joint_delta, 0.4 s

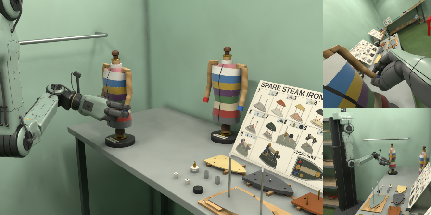R joints -79 -7 112 -73 -93 154, 397 325 168, 82 47 -34, 48 -87 -3, 15, tips 20 37 149, 31 70 151, 7 71 149, -14 52 68. Torso joints 621. Base. Camera 480 -1196 598, 4 96 -27, 100 -5 -2

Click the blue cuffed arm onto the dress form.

R503498485505504511485t503538484i496480492m500485492r500500500 B500500500
